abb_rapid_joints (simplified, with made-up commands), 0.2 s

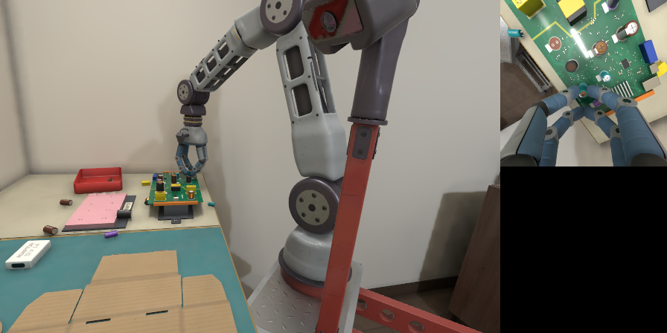R joints 12 14 112 0 54 -25, 777 -94 865, -1 0 -100, 97 23 0, 7, tips 19 -11 147, 18 12 147, -18 6 145, -18 -6 145. Torso joints 226. Base. Camera 224 591 1129, 43 -87 -26, -88 -46 8
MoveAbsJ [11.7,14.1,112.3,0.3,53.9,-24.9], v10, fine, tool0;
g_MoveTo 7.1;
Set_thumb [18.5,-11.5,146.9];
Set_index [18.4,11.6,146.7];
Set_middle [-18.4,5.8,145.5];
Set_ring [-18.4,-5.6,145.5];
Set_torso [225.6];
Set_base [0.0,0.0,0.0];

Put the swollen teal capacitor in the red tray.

MoveAbsJ [11.8,12.9,110.7,0.3,56.8,-25.0], v100, fine, tool0;
g_MoveTo 0.0;
Set_thumb [18.4,-1.2,143.0];
Set_index [18.4,-3.4,140.7];
Set_middle [-18.4,-4.7,140.5];
Set_ring [-18.4,4.9,140.5];
